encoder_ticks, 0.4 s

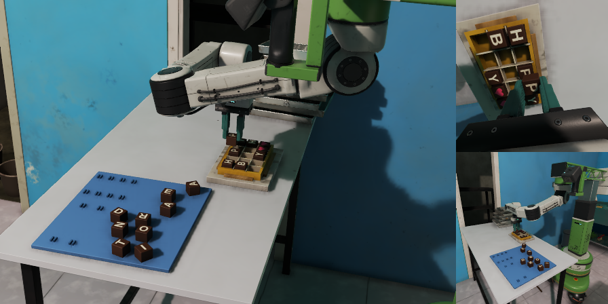R joints -15 77 96 111 -75 -89 -5, 626 -264 92, 0 0 -100, 100 -1 0, 29. Torso joints 387. Base. Camera 289 1256 811, 20 -87 -45, -97 -24 4
1872,2921,3138,3307,1189,1032,1987,29,387,0,0,2048

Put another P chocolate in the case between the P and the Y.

1916,2908,3136,3288,1201,1033,1961,27,388,0,0,2048
